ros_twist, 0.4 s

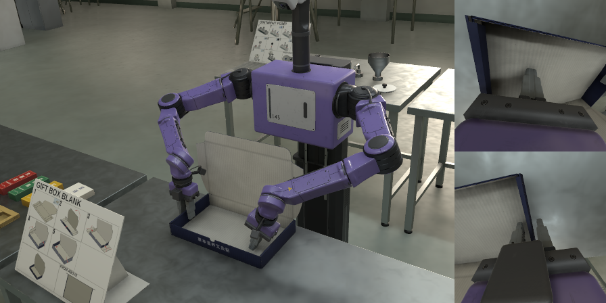R 500 -202 837, 0 0 -100, 5 -100 0, 28. L 500 83 815, 2 -38 -93, 4 -92 38, 0. Base. Camera 1508 856 1776, -69 -58 -44, -61 79 -8

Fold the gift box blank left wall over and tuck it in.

right_twist: {linear: {x: -0.001, y: 0.000, z: 0.009}, angular: {x: 0.00, y: 0.00, z: 0.00}}
right_gripper: {position: 0.028}
left_twist: {linear: {x: 0.000, y: 0.000, z: 0.000}, angular: {x: 0.00, y: 0.00, z: 0.00}}
left_gripper: {position: 0.000}
cmd_vel: {linear: {x: 0.000, y: 0.000}, angular: {z: 0.000}}
